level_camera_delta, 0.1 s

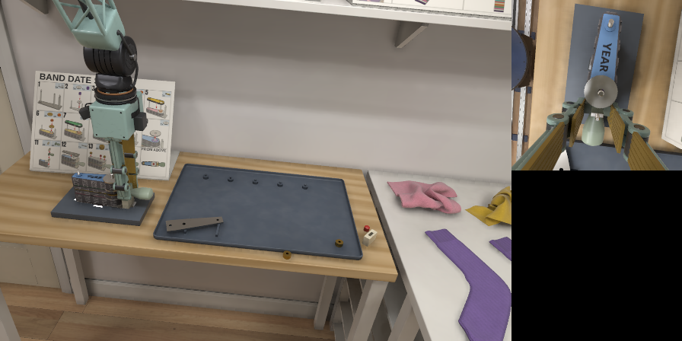R -293 565 821, 0 100 1, 7 -1 100, 41. Base. Camera 644, 4 52 86, 100 -8 0

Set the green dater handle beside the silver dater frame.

R500501500500500500515
